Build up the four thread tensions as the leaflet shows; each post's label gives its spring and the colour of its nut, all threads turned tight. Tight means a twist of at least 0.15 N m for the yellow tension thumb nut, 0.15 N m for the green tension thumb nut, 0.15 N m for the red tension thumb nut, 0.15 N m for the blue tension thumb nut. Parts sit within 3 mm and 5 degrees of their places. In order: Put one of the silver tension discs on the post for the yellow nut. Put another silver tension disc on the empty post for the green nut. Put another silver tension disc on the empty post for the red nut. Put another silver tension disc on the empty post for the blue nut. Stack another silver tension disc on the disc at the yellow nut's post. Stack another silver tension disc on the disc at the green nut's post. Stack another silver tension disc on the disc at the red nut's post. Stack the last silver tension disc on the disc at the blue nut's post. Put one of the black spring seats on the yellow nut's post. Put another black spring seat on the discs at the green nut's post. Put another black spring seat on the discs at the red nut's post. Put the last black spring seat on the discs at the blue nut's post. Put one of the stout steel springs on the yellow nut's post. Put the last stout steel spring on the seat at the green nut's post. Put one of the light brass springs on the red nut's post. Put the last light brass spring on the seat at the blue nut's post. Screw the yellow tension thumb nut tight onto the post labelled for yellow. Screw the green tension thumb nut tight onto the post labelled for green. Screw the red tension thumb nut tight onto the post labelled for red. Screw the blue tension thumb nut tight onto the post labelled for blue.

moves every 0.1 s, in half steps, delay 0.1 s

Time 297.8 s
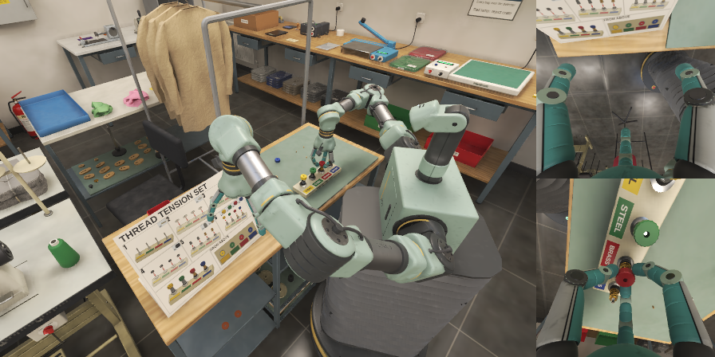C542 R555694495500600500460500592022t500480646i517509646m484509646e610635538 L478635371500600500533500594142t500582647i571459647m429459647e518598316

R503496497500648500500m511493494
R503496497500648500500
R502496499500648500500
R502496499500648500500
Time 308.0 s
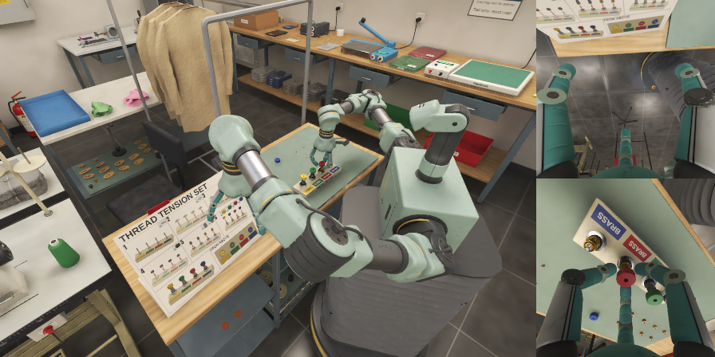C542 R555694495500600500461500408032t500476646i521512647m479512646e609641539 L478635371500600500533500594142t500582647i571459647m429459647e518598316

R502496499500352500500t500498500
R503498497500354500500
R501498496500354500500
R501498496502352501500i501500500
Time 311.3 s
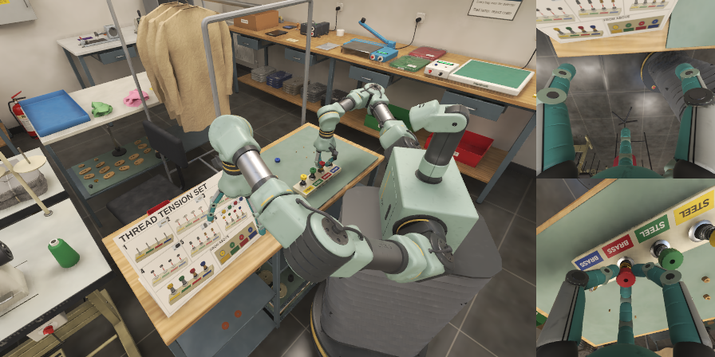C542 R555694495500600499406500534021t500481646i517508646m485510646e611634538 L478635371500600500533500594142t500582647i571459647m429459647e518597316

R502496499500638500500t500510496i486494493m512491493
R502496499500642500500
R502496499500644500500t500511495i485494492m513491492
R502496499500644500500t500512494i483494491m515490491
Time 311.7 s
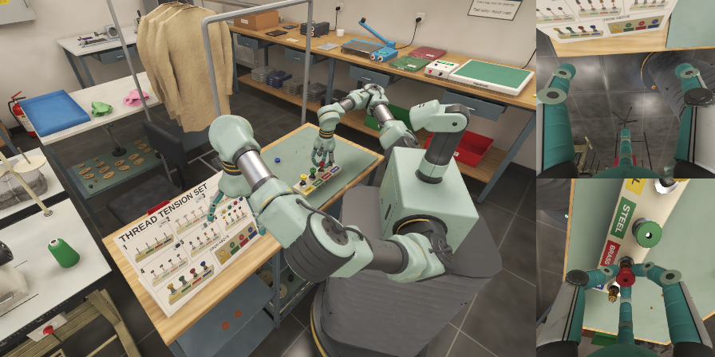C542 R555694495500600500457500590021t500481646i517508646m484509646e610636538 L478635371500600500533500594142t500582647i571459647m429459647e518597316

R502496499500644500500t500514493i481493490m516489490e492502498
R502496499500644500500i480492490m517488490
R502496499500644500500t500515493m517488489
R502496499500646500500i480492489
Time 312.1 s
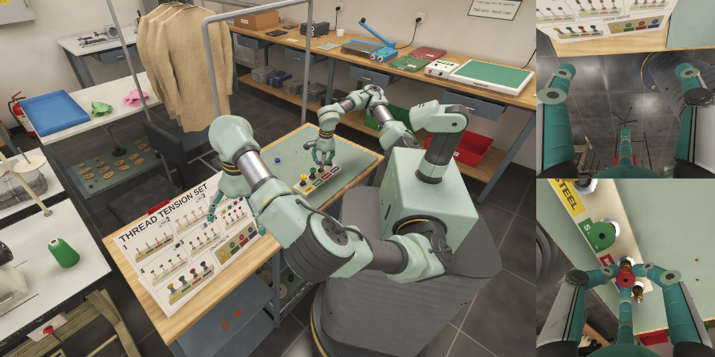C542 R555694495500600500535500594021t500481646i516508646m484509646e610636538 L478635371500600500533500594142t500582647i571459647m429459647e518598316

R502496499500646500500
R502496499500644500500t500514493i481493490
R502496499500644500500e492500498
R502496499500644500500
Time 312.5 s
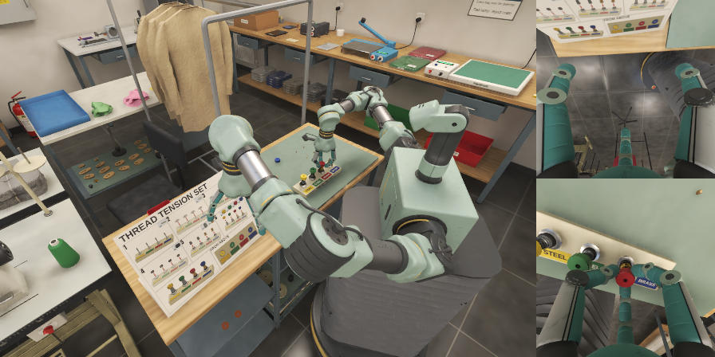C542 R555694495500600500592500539021t500481646i516508646m484508646e610638538 L478635371500600500533500594142t500582647i571459647m429459647e518598316

R502496499500644500500
R502496499500644500500
R502496499500644500500
R501496498500644500500
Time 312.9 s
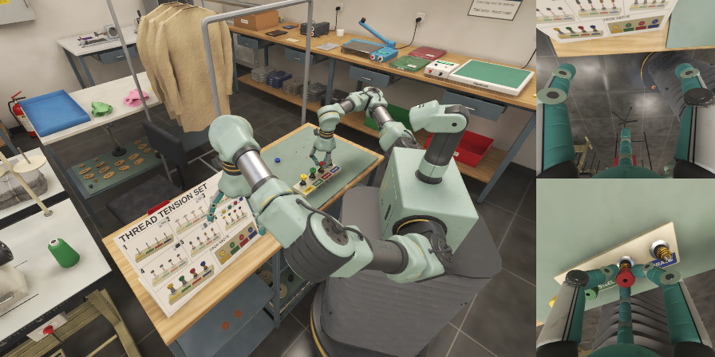C542 R555694495500600500592500461021t500481646i516509646m484509646e610639538 L478635371500600500533500594142t500582647i571459647m429459647e518598316

R501496498500642500500
R501496498500624500500e496500501
R501496498500604500500
R502494499500588500500
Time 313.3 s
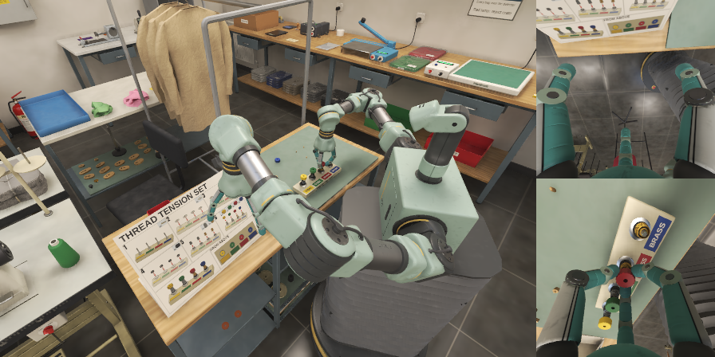C542 R555694495500600500544500410021t500481646i516509646m484509646e610640538 L478635371500600500533500594142t500582647i571459647m429459647e518597316

R501496498500582500500t500514493i480493489m519487488
R502496499500580500500
R502496499500578500500
R502496499500578500500
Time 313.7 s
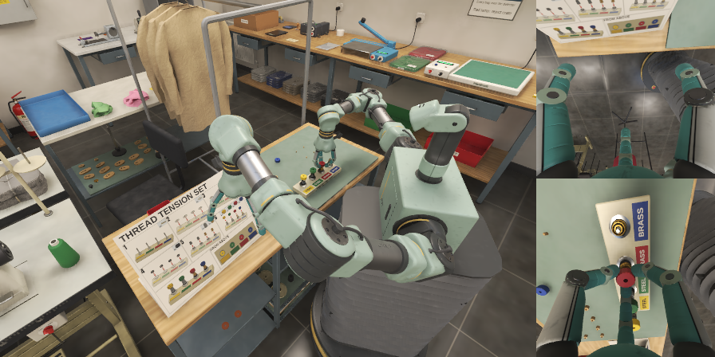C542 R555694495500600500500500400020t500482645i516508646m485510646e610640539 L478635371500600500533500594142t500582647i571459647m429459647e518598316

R501496498500576500500
R501496498500564500500i478495489m518484488
R501496498500548500500
R501494498500534500500t500514493i476497488m516482487
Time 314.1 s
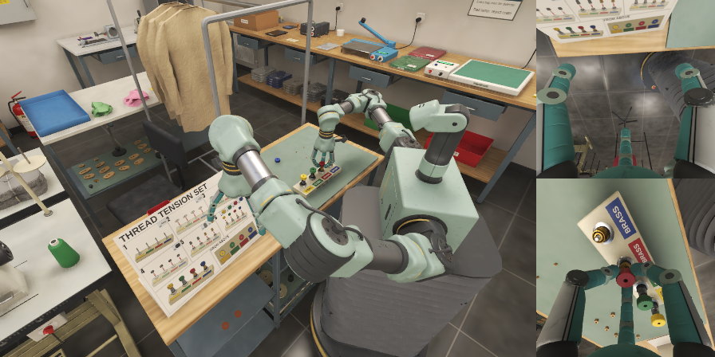C542 R555694495500600500464500407020t500482645i517506646m485511646e609641539 L478635371500600500533500594142t500582647i571459647m429459647e518598316

R501496498500528500500
R501496498500526500500
R501498498500500500500i475498488
Ri475499488m516481488
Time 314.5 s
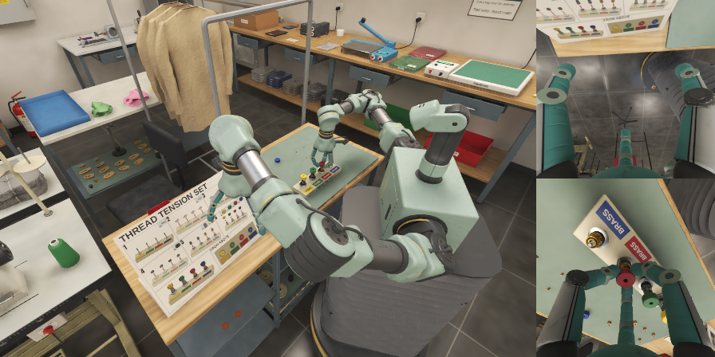C542 R555694495500600499453500412020t500482645i517506646m485511646e609642539 L478635371500600500533500594142t500582647i571459647m429459647e518598316

hold
hold
R501496498
Ri475499488m516481487
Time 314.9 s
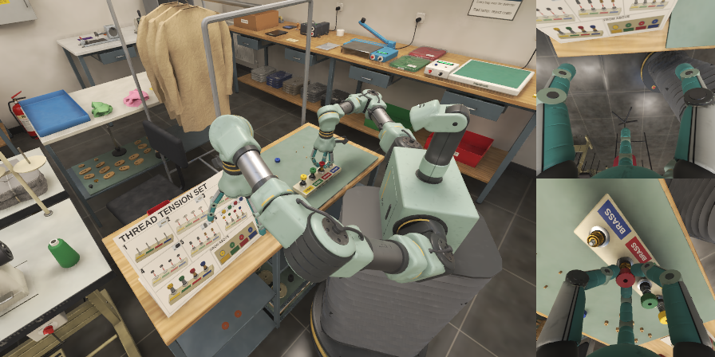C542 R555694495500600499458500409020t500482645i517507646m485510646e609642539 L478635371500600500533500594142t500582647i571459647m429459647e518598316

R501496498502514501500
R501496498502532501500
R501496498502548501500
R501496498502558501500i475500488m516480487
R501496498500548500500
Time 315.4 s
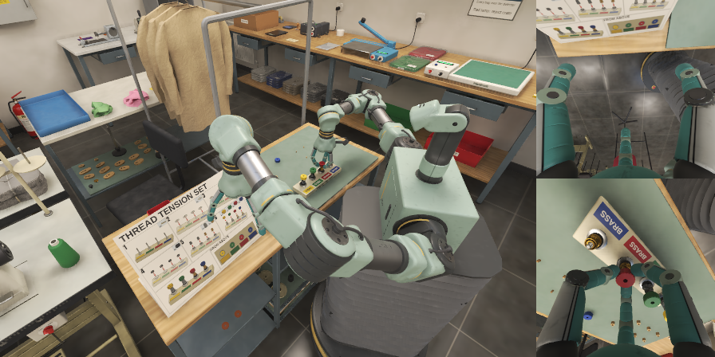C542 R555694494500600500443500417020t500482645i517507646m485510646e609642539 L478635371500600500533500594142t500582647i571459647m429459647e518598316

R501496498500532500500
Ri474501488m515480487
hold
hold
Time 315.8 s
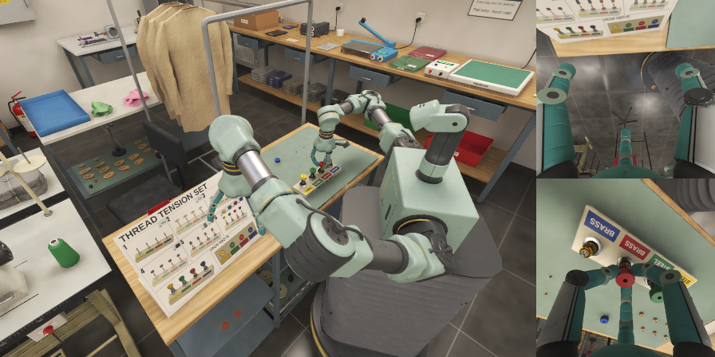C542 R555694494500600500430500428020t500482645i517508646m485510646e609642539 L478635371500600500533500594142t500582647i571459647m429459647e518598316

Rt501512494i477498489m516483488
R500496500500500500500t500506498i489500496m507492496
Rt500499500i500501500m499500500
Rt500498500i501501500m498500500
R501496498t500497500i502502500m497501500
Rt500496500i502503500m496501500
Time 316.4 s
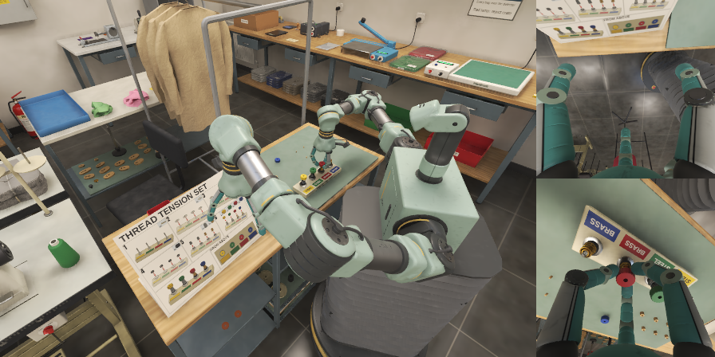C542 R555694495500600500431500428025t500480646i519507646m483512646e609642539 L478635371500600500533500594142t500582647i571459647m429459647e518598316

Rt500494500i504505500m494503500
Ri504505500m494502500
R503496497
R502490499t500498500
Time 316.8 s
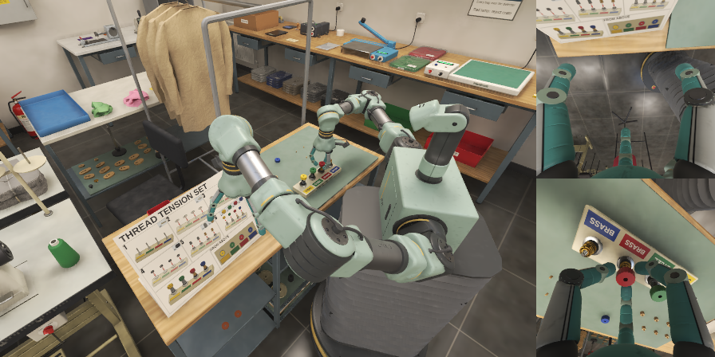C542 R555694495500600500430500428036t500474646i523512646m478514646e609642539 L478635371500600500533500594142t500582647i571459647m429459647e518598316

R502480499t500499501
R502466499t500499501
R500454500502496501500
R483452508502464501500
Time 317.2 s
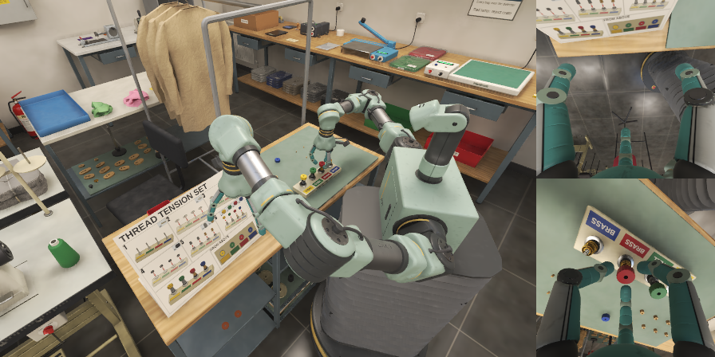C542 R555691495500600500430500428039t500472647i524513646m476514646e609641538 L478635371500600500533500594142t500582647i571459647m429459647e518598316

R465458519500424500500
R445476532500392500500e472478496
R434492539500378500500e468480495
R429504544500374500500e462482493
